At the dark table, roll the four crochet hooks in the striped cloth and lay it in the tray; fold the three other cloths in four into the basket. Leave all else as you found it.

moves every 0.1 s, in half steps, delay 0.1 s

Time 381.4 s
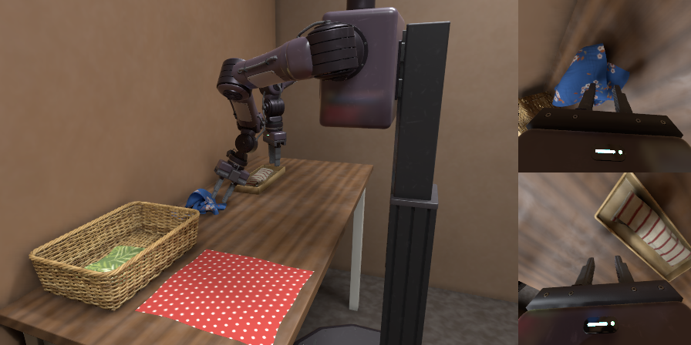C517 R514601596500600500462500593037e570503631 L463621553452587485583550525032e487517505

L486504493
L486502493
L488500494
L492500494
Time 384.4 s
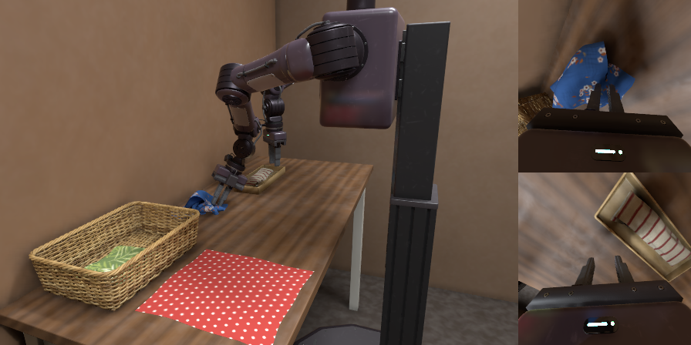C517 R514601596500600500462500593037e570503631 L461624551452587485583550526009e486520503

L503504499500500500504
L504502497500500500504e500514496
L505502498500500500504e499514493
L504502497500500500504
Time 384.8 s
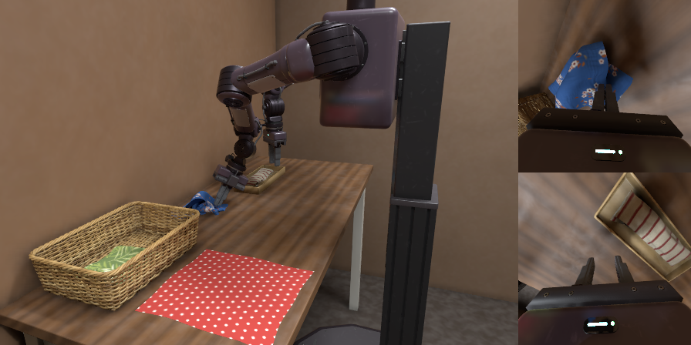C517 R514601596500600500462500593037e570503631 L462624551452587485583550525001e486521502

hold
L501500498500500500490
hold
hold
hold
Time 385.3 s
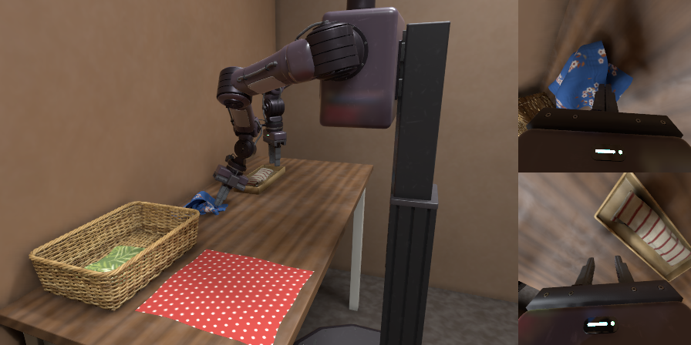C517 R514601596500600500462500593037e570503631 L462624551452587485583550525000e487522502

hold
L504496497
L505490498
L506482497
L508476493
L508474493
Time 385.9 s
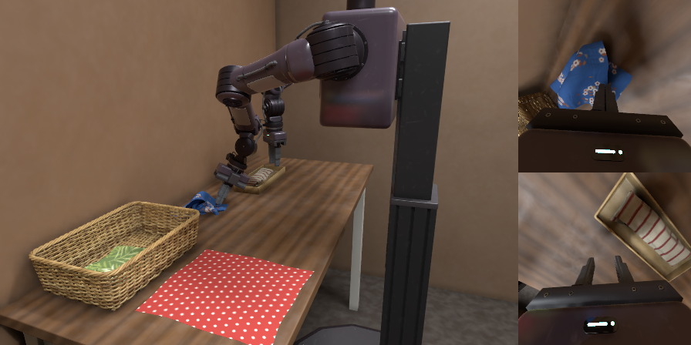C517 R514601596500600500462500593037e570503631 L463622551452587485583550525000e486521502

L508476493
L507480495
L505486496
L504494497
